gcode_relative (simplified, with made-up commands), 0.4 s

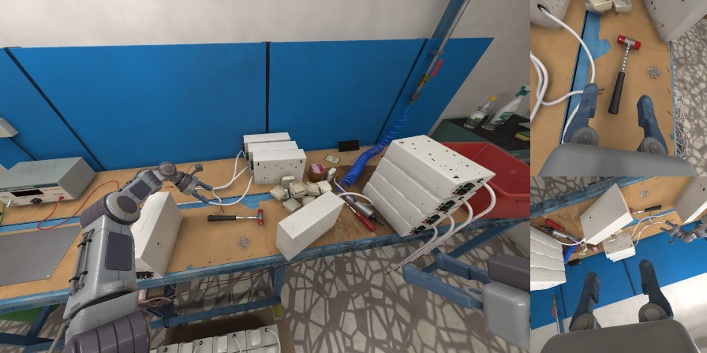R 456 -17 455, 22 70 -68, -91 41 12, 56. L 345 597 163, 55 -42 -72, -60 -80 2, 56. Base. Head 50 43. Camera 213 64 725, 47 56 -68, 77 -64 0

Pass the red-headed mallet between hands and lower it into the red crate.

T1 G91 G1 X16.7 Y47.3 Z-23.2 A-7.3 B-22.5 C20.7 S56.0
T2 G91 G1 X35.1 Y-42.6 Z-47.0 A-0.1 B-0.6 C-0.6 S56.0
